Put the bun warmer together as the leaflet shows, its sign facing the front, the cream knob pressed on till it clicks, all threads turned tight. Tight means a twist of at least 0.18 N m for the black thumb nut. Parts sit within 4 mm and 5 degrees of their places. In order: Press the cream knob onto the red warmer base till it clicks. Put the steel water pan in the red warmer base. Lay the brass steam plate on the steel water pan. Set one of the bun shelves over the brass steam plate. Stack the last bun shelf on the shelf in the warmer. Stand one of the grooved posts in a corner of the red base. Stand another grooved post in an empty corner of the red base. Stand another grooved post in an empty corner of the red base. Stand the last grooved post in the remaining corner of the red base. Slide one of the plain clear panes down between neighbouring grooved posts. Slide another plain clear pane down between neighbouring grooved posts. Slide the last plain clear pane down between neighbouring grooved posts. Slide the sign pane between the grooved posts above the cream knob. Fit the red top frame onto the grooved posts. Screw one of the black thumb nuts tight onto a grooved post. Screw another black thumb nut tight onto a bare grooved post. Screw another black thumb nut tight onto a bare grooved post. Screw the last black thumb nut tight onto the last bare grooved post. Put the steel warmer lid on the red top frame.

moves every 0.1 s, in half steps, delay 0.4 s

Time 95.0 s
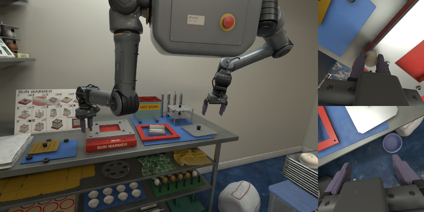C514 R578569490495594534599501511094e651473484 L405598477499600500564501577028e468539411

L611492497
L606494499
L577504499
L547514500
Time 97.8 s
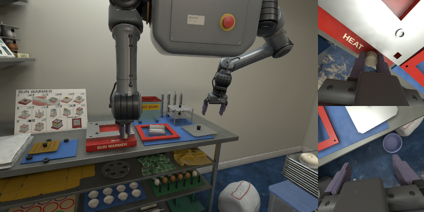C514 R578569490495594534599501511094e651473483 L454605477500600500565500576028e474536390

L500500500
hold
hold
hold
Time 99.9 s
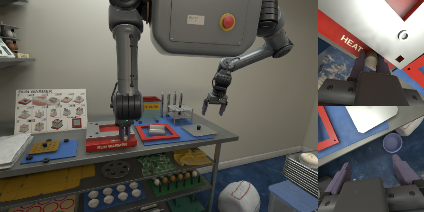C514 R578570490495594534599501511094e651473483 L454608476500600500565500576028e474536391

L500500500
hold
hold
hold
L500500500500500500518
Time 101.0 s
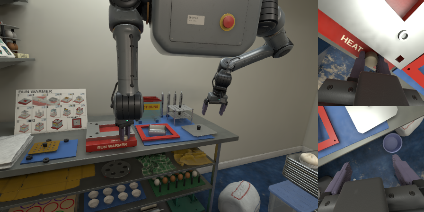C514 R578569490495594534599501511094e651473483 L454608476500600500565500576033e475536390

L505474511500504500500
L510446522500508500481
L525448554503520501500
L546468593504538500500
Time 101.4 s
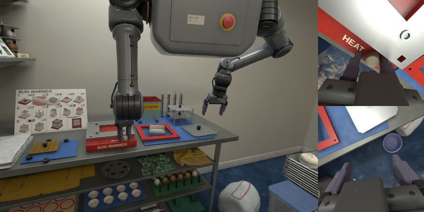C514 R578570490495594534599501511094e651473483 L454608476500600499565500576045e475536390

L563488603502546499500
L565492602500548500500
L563490601500548500500
L561490602499548498500
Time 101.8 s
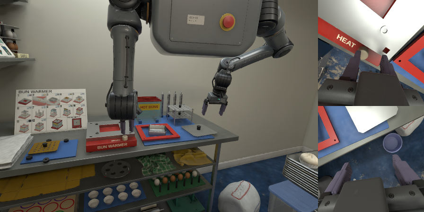C514 R578569490495594534599501511094e651473483 L459600484500600500574500567042e469537393

L563490601499548498500
L560490600502546499500
L548492579502536499500
L533494553500526500500
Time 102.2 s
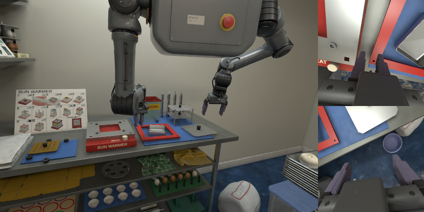C514 R578569490495594534599501511094e651473484 L473598507499600500593501536026e467539414

L516498525500514500500
L504500509
hold
hold
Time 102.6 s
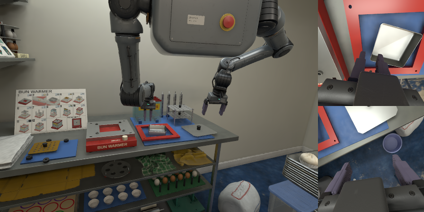C514 R578569490496594534599501511094e651473484 L484596526500600499600500505026e471536435

L501522497
L500548496
L500564496500502500500
L499566498
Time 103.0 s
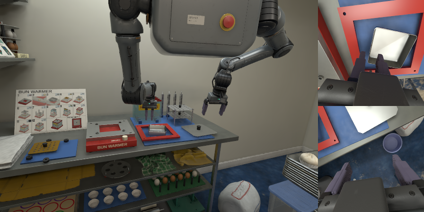C514 R578569490495594534599501511094e651473483 L486596528500600499600500501026e472535439

L500554500
L500536500502500499474
L500520500
hold
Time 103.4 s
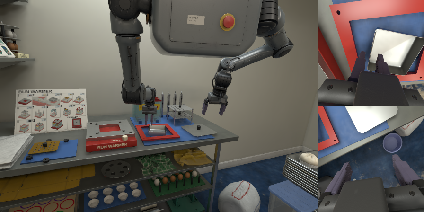C514 R578569490495594534599501511094e651473483 L486606528500600499600500501026e472535440

L500502500
hold
hold
L500500500
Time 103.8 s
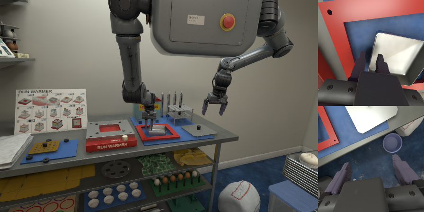C514 R578569490495594534599501511094e651473483 L486614528500600500600500501026e472534441

hold
hold
L494470501
L483440506500506504500
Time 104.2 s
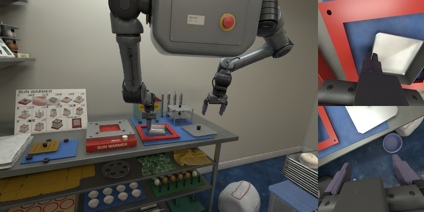C514 R578569490495594534599501511094e651473483 L486613528501600500600499500003e473534441

L447432525500524500500
L412438534499540498500
L394446528500552500500
L392456511500558500500
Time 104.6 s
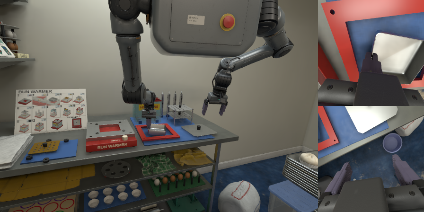C514 R578570490496594534599501511094e651473483 L485609528500600500600500500003e472535440

L392472491500560500500
L389484475500560500500
L388492464499562498500
L387496462499562498500
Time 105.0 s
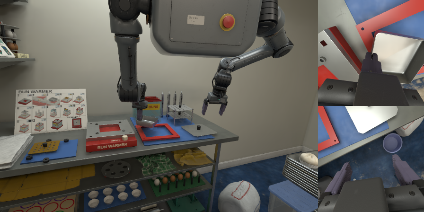C514 R578569490495594534599501511094e651473483 L466597533500600500594500467003e467534443

L387496462500560500500
L392498462500554500500
L418508472500540500500
L453514484500526500500
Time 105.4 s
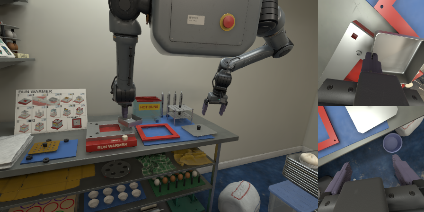C514 R578569490495594534599501511094e651473483 L441593527500600500568500427003e461534441

L481510493497512499500
hold
hold
hold
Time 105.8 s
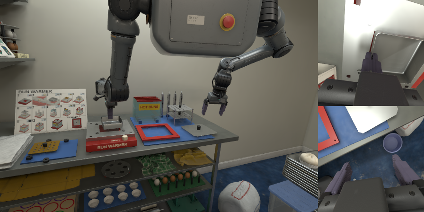C514 R578569490495594534599501511094e651473483 L421595520500600501538501407003e453533440

L500500500
L501504502497500499500
L501508502492500497500
L500510500492500497500
L498508501495498498500
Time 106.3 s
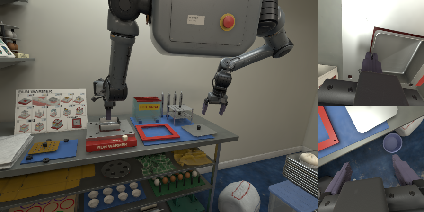C514 R578569490495594534599501511094e651473483 L420596520500600500535500406003e451533441

L499508498
L500510500497500499500
L500510500
L498508501
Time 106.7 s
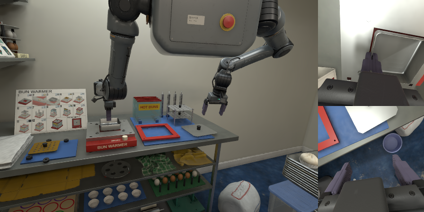C514 R578569490495594534599501511094e651473483 L420597520502600497535496406003e450532443

L500510500
L500510500
L500510500
L500510500
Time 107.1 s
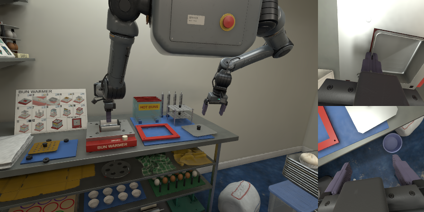C514 R578569490495594534599501511094e651473483 L420600520502600495535495407003e448531443

L500508500
L500506500
hold
L500500500
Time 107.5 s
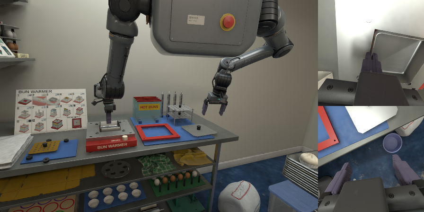C514 R578569490495594534599501511094e651473483 L420602520502600495535495407003e447531443

hold
L499500498500500500524
L499502498501500502500
hold
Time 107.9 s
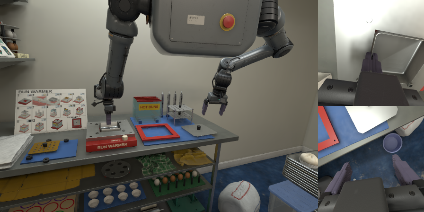C514 R578569490495594534599501511094e651473483 L419604520502600495535494407003e446530443

hold
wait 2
L498502505
L494484501
L486458493502500499516
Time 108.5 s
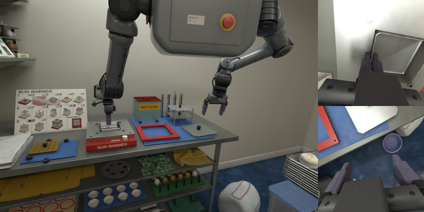C514 R578569490495594534599501511094e651473483 L419604520502600495536495407013e446531443

L461456468
L429480438501500502500
L409500419
L405506414501498502500
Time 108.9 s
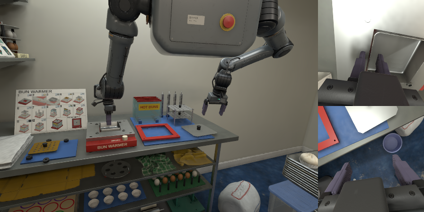C514 R578570490495594534599501511094e651473483 L419602519502600495535495407027e447531443

L406506418
L407508420503500501500
L406510418
L406510418
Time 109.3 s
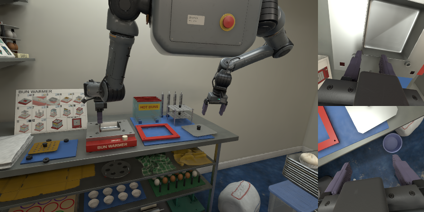C514 R578569490495594534599501511094e651473483 L406597507501600496535496407042e447533437

L406510418501500502500
L405510419
L406510418503500501500
L408508422
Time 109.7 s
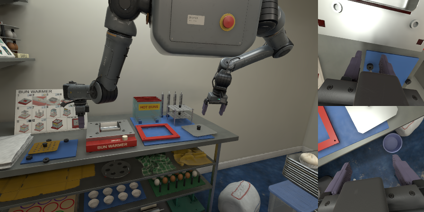C514 R578569490495594534599501511094e651473483 L385599489501600498536498407042e440533430

L425508434501498502500e453476471
L447506452e469484481
L472504473
hold
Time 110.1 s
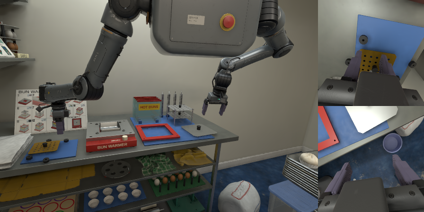C514 R578569490495594534599501511094e651473483 L364601471501600499536499407042e427528421

L498500501
hold
hold
L500518500
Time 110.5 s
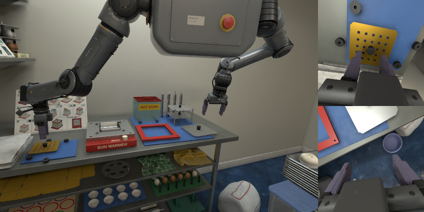C514 R578569490495594534599501511094e651473484 L351603460500600500537500407042e419524417

L503550501
L503562501
L500554500500500500460
L500536500503500501460
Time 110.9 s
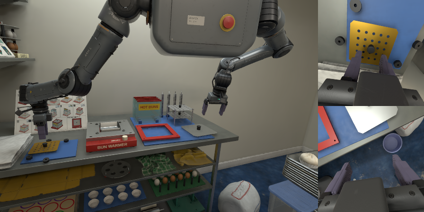C514 R578569490495594534599501511094e651473484 L351602460500600500537500407042e418523417

L500516500501500502460
L501506497
hold
L498500501500500500466
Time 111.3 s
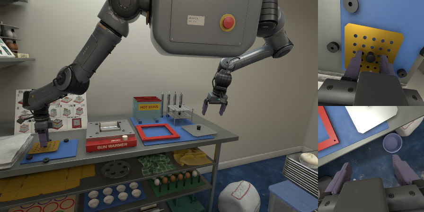C514 R578569490495594534599501511094e651473484 L352614460500600499537499407042e416521418

L500500500
hold
hold
L508472516
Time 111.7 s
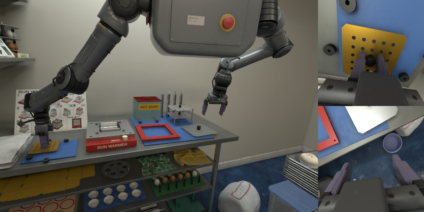C514 R578569490495594534599501511094e651473484 L352616460500600500536500407022e416521418

L520444537
L534440568
L553450594e540520543
L569458605e548522550
L577462599e549520548
